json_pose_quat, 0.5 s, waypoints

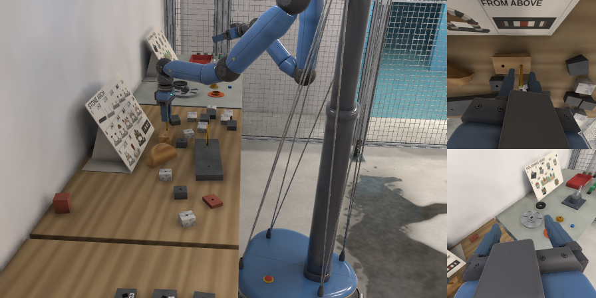R 508 -392 367, 86 -34 -37, -37 -93 0, 94. L 609 55 96, 0 0 -100, 7 -100 0, 30. Base. Camera -150 1674 796, 26 -86 -43, -95 -31 3
{"right": {"position": [0.508, -0.392, 0.367], "rotation": [0.104, 0.814, -0.158, 0.549], "gripper": 0.094}, "left": {"position": [0.609, 0.055, 0.096], "rotation": [0.002, 0.999, 0.033, 0.000], "gripper": 0.030}, "base": [0.000, 0.000, 0.000]}

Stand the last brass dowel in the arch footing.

{"left": {"position": [0.609, 0.055, 0.094], "rotation": [0.000, 0.999, 0.033, -0.003], "gripper": 0.000}}
